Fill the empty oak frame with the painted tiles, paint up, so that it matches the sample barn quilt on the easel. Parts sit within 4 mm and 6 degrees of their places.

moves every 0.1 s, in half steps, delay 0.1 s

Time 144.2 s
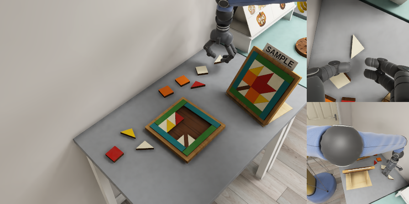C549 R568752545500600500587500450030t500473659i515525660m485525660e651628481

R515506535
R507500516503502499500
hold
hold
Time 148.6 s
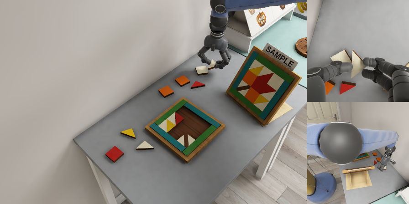C549 R557750526500600501591501459021t500477659i515520660m485520660e650626481

R456496377497482501500e482496499
R461498376498482499500
R465498376498484499500
R470498372497484501500
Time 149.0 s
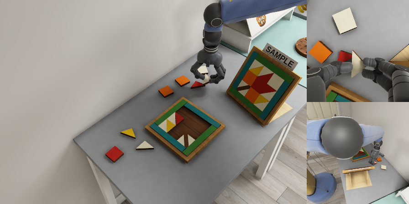C549 R547750500500600501596501472021t500477659i515520660m485520660e647624480

R476496373497484501500
R481498373497482501500e471496498
R486500371498482499500
R489502371498484499500
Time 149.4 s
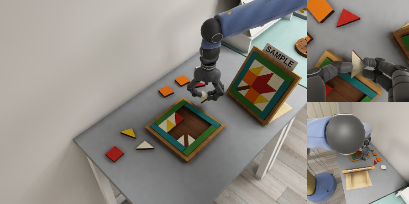C549 R541750472499600501599501485021t500477659i515520660m485520660e642623480

R494510387497486501500
R498516408497488501500
R501514432498490499500
R501510453498494499500e482506499
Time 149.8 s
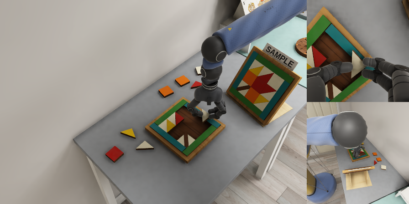C549 R540752448499600501600501496021t500477659i515520660m485520660e634624480

R500502475
R500498491
hold
hold
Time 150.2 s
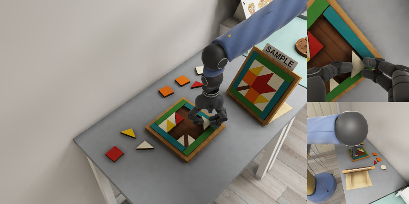C549 R540754441500600500600500498021t500477659i515520660m485520660e631624479

hold
hold
R499500497
R500504500502500501500
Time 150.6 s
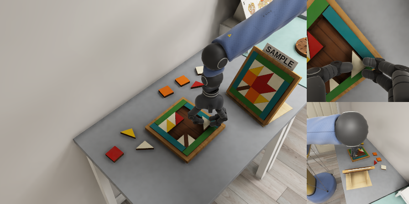C549 R540754442500600500600500498021t500477659i515520660m485520660e632624479

R500506500
R501508498
R500508496
R500506496
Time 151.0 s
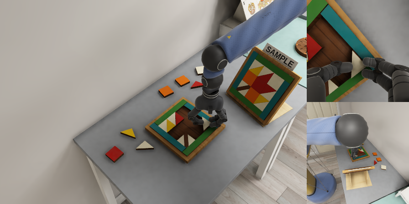C549 R540756442499600501600501498021t500477659i515520660m485520660e631626480

R504502497
R505500498
hold
hold
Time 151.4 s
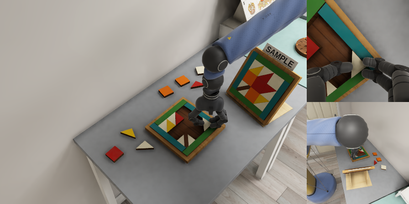C549 R541757442499600501600501498021t500477659i515520660m485520660e632626480

hold
Rt500502499i500498499m500498499
Rt500499500i500499500m500499500
Rt500498500i500502500m500502500
Rt500497500i500503500m500503500
Ri500504500m500504500
Rt500499500
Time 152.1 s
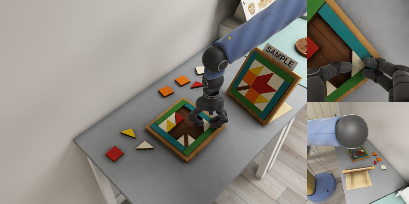C549 R541757442499600501600501498026t500474659i515523660m485523660e632627480

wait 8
R501496498
hold
hold
hold
R499488497t500494500i500506500m500506500
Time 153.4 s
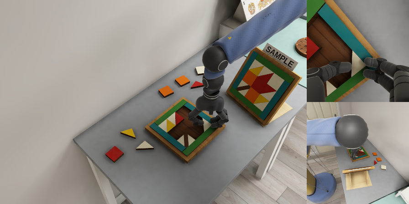C549 R541757442499600501600501498027t500474659i515524660m485524660e632626480

R497476496502502501500
R481466497502512501500
R462462495500526500500
R439474494498540499500e450492491
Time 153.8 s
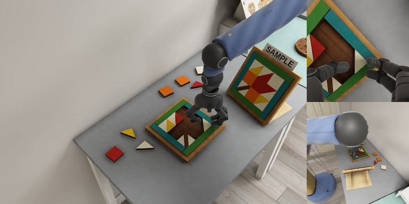C549 R538752442498600501600502491038t500468659i515529660m485529660e632624479

R421490495500552500500
R405496494501564498500
R401498493501568498500
R397498491502570501500
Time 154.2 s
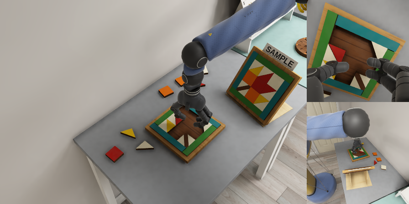C549 R520750441500600501587500451039t500468659i515530660m485530660e617624477

R397498492502572501500e409498470
R395496492502572501500e400486461
R396496493502570501500e408504463
R396498493502572501500e413520463
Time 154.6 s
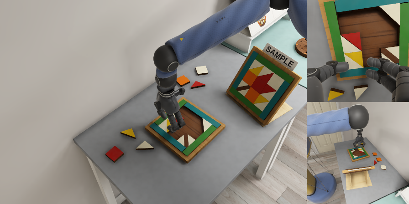C549 R497750440501600501548501413039t500468659i515530660m485530660e595625470

R396500493502572501500e409508454
R396500493502570501500e409510450
R396502493502568501500e415526451
R410512494502562501500e427542458
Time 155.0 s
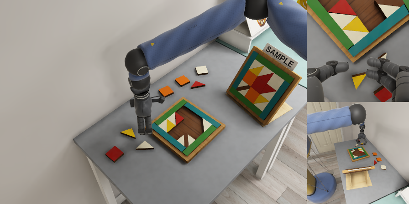C549 R473750439502600500496500400039t500468659i515530660m485530660e575627460

R428516494502552501500e439540462
R450514495502536501500e454520468
R466510495502524501500e465500472
R483502498503512504500e480492482
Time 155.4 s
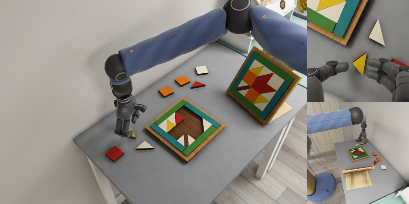C549 R459754438502600500461501408039t500468659i515530660m485530660e561633451

Re494498494
hold
R501496498500500500500
hold
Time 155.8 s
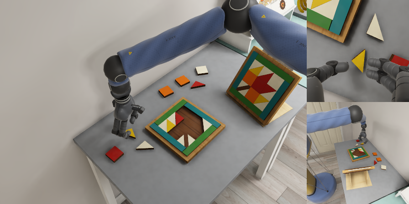C549 R458754438501600500458501409039t500468659i515530660m485530660e559631449

R499500497
R500508496
R502518496501500503500
R502524496
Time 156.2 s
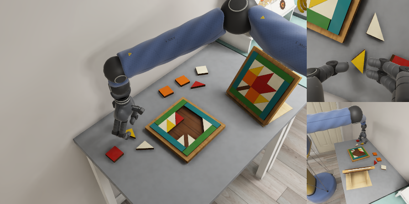C549 R457756438501600500458501409039t500468659i515530660m485530660e559632449

R502522496
R500516496
R499510497
R501504498
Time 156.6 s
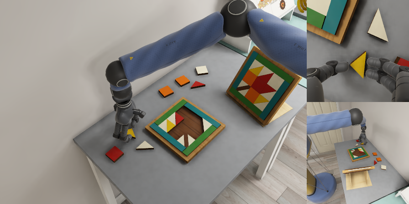C549 R458760438500600500458500409039t500468659i515530660m485530660e559635450

hold
hold
hold
Rt500507500i500495500m500495500
hold
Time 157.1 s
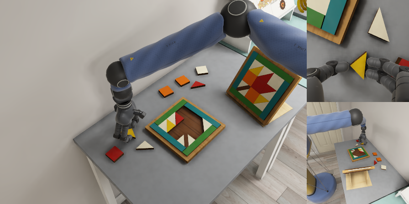C549 R458761438500600500458500409039t500468659i515530660m485530660e559636450

Ri500495500m500495500
Rt500503500i500495500m500495500
Rt500499499i500499499m500499499
Rt500501498i500498499m500498499
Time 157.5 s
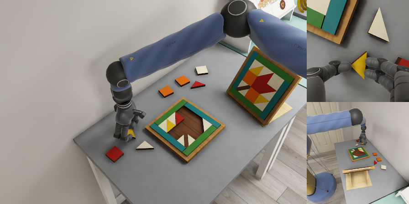C549 R458761438500600500458500409029t500473660i515525661m485525661e559635450

Rt500502497i500498498m500498498
Rt500504498i500497499m500497499
hold
hold
R499488497
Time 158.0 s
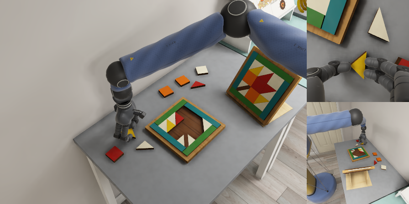C549 R458761438500600500458500409030t500473658i515525660m485525660e559635450

R502478496500498500500
R517466498500488500500
R535462499500474500500
R555458500500458500500
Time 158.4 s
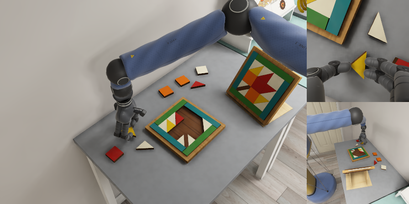C549 R459757438500600500462500408030t500473658i515525660m485525660e561633451

R570460502500446500500
R583476502500438500500e563456535
R590492502498432499500e566462534
R592496503498430499500e567466532
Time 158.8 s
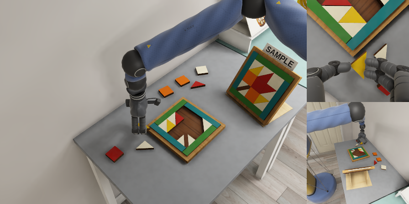C549 R474750439499600501500501400030t500473658i515525660m485525660e574622458

R595498502498428499500e569470531
R595498502498428499500e570468527
R593498501500428500500
R592496503500428500500
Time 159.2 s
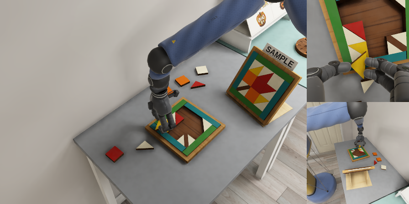C549 R495750440499600500552501415030t500473658i515525660m485525660e589614465

R592496503498430499500
R590500502498430499500
R590502502498430499500e576508528
R580510500498438499500e570520527
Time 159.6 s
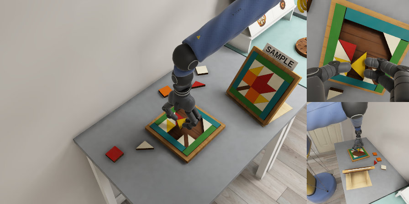C549 R515750441498600500589502455030t500473658i515525660m485525660e606608469

R565516502500450500500e562530525
R548514499501464498500e549538523
R532508499501476498500e533530516
R515504497501486498500
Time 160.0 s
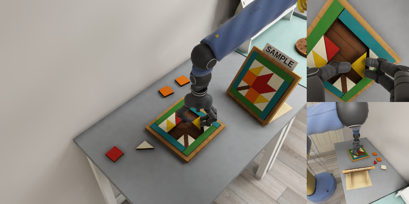C549 R530753442499600499600501492030t500473658i515525660m485525660e619613475

hold
hold
hold
R500498500501502498500
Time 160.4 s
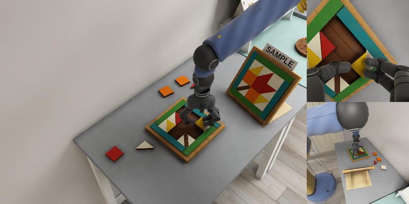C549 R532754442499600499600501499030t500473658i515525660m485525660e621614476

R499502502502502496500
R498506499
R499508497
R499508497
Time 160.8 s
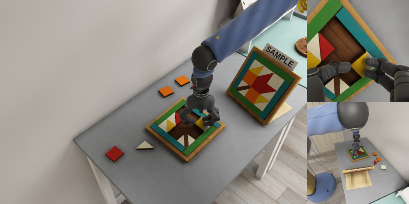C549 R532755442501600500600499498030t500473658i515525660m485525660e619615475

R501506498502500501500
R502502496
R502500496
hold
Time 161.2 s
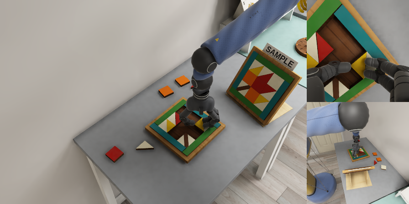C549 R532757442501600501600499498030t500473658i515525660m485525660e619616475

R501496498
hold
hold
R501498498
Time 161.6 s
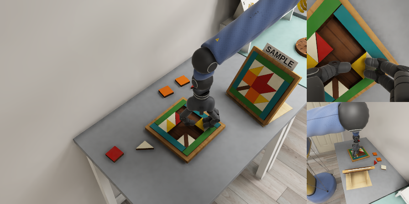C549 R532757442501600501600499498030t500473658i515525660m485525660e619616475

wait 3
Rt500502499i500498499m500498499
R501496498t500500499i500499500m500499500
Rt500498500i500502500m500502500
Rt500497500i500503500m500503500
Ri500504500m500504500
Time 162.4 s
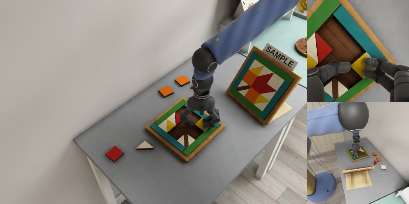C549 R532757443501600501600499498030t500472658i515525660m485525660e619616476

hold
hold
hold
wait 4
R499486497
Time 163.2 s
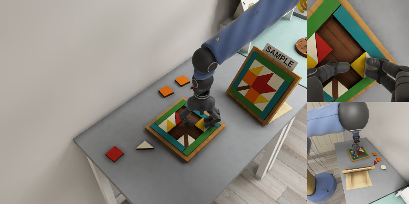C549 R532757443501600501600499498036t500470658i515529660m485529660e619616476

R497474496500498500500
R484466491500488500500
R469464485500476500500
R450474479500460500500e451480482
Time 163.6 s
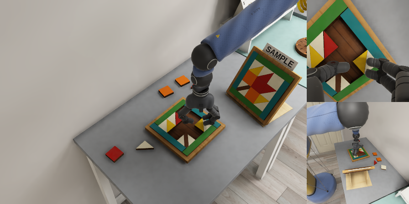C549 R530752442500600501600500504036t500470658i515529660m485529660e619613475

R435490473500450500500e431482476
R423498469500440500500
R418496466500434500500
R416496465501432503500
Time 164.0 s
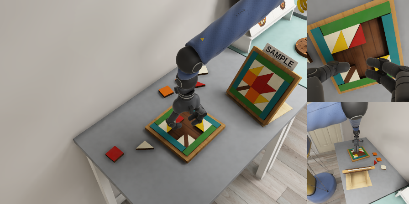C549 R515750436501600501590499544036t500470658i515529660m485529660e605609470

R416498465501434503500
R416498465499434502500e417488456
R416498465499432502500e419488453
R416500465501432503500
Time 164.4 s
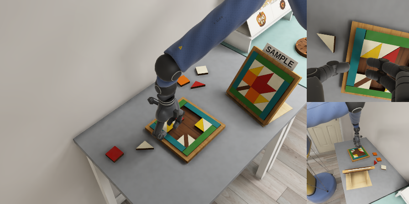C549 R496750429500600500556500583036t500470658i515529660m485529660e586606461

R418504466501434503500
R427510471499442502500
R440516476499452502500
R458516481499466502500
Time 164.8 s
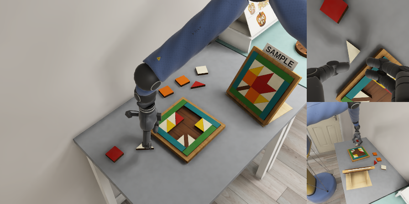C549 R479752423500600500512500599036t500470658i515529660m485529660e569605450

R473508487501478503500
R486502492501488503500
hold
hold
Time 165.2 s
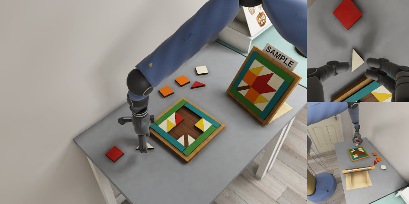C549 R474754421499600500497500600036t500470658i515529660m485529660e563606445

R500508496t500503501i500497500m500497500
R498520495t500504499i500498499m500498499
R497526496503498499500t500503500i500497500m500497500
R497522496i500499500m500499500
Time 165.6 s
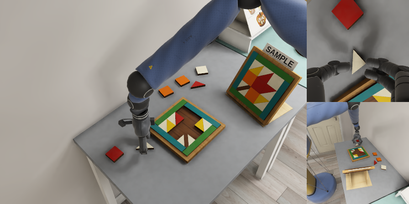C549 R474757420499600500497500600032t500473658i515527660m485527660e562608445

R500518496t500502499i500498499m500498499
R501512498t500500501i500499500m500499500
R501504498
Rt500499501
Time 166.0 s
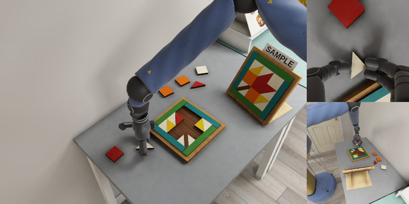C549 R474761420500600501496499600029t500474658i515525660m485525660e560611445

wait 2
Rt500505500i500495500m500495500
hold
Rt500505500i500495500m500495500
Rt500503500i500495500m500495500
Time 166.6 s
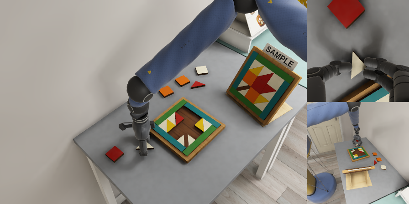C549 R474761420499600501496499600023t500476659i515522660m485522660e560611445

Rt500499500i500499500m500499500
Rt500500498i500498499m500498499
Rt500502497i500498498m500498498
hold
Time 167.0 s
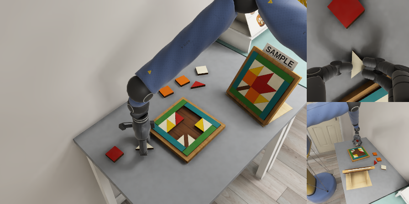C549 R474761420499600501497499600021t500476659i515520660m485520660e560611445

Rt500504499i500497499m500497499
Rt500504499
hold
hold
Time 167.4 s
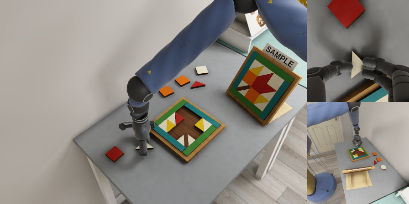C549 R474761420499600501496499600021t500477659i515520660m485520660e560611445

R501488498
R503478499500502500500
R515468506500512500500
R532462513500526500500
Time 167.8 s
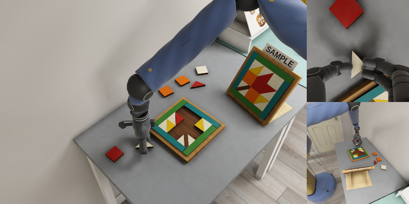C549 R474758421499600501498499600021t500477659i515520660m485520660e561609445

R548458524500538500500
R561460531500550500500
R571476537499560497500e570500547
R581490540499566497500e575510550
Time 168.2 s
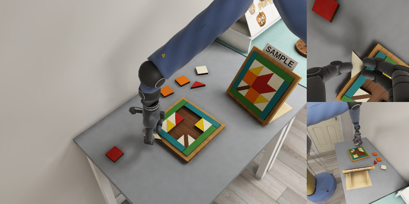C549 R486750427499600501531500595021t500477659i515520660m485520660e573605453

R583498541501566498500e578516550
R582500543501568498500e581516547
R582498543499568497500e583516544
R583498541499568497500e584520542
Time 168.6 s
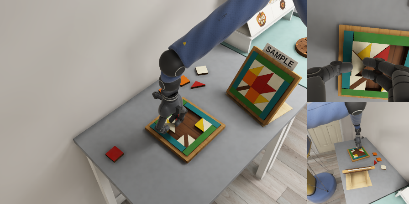C549 R504750437499600501574500567021t500477659i515520660m485520660e591607464

R584500542501568498500e588522539
R580502542501566498500e584524535
R569508536499558497500e571526528
R557516529501548498500e561522522
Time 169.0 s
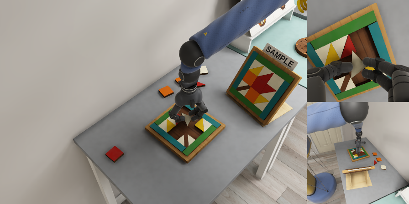C549 R522751447500600500598500522021t500477659i515520660m485520660e611611472

R542516519501534498500e542516514
R528508511501522498500
R513502505501512498500
hold
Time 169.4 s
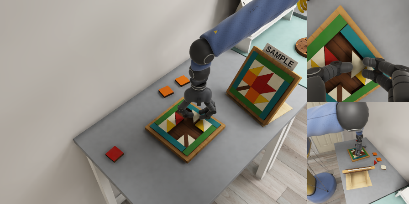C549 R531754451500600500600500498021t500477659i515520660m485520660e621614476

hold
R499496497
hold
R501500498502498501500
R501504498
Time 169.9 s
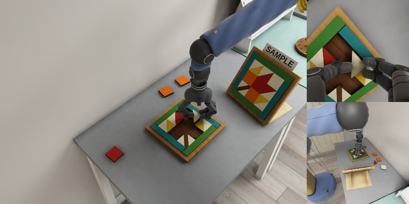C549 R531754451501600500600499498021t500477659i515520660m485520660e622615476

R501506498502500501500
R499508497
R499508497
R501506498
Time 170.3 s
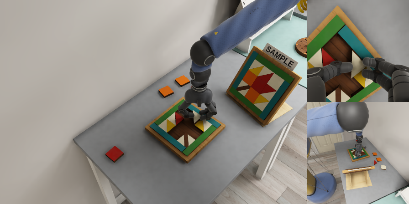C549 R531756452500600501600500498021t500477659i515520660m485520660e621616476

R504502497
R504498497
hold
hold
